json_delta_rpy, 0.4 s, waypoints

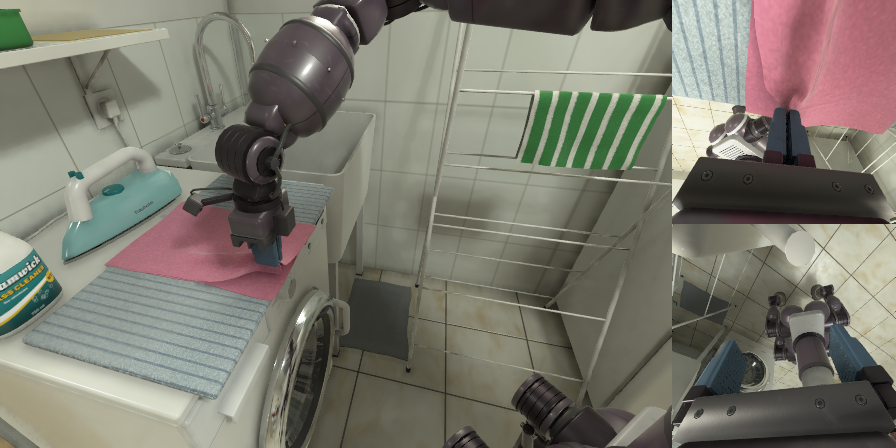R 453 73 1070, 0 0 -100, 0 -100 0, 94. L -354 518 913, -1 -1 -100, 71 70 -1, 3. Camera -451 108 1260, 39 72 -58, 87 -49 -2

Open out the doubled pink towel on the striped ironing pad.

{"right": {"position": {"x": -0.1, "y": 0.0, "z": 0.0}}, "left": {"position": {"x": 81.5, "y": 79.3, "z": 70.3}, "rotation": {"roll": 2.9, "pitch": -3.1, "yaw": 0.1}, "grip": 0.00}}
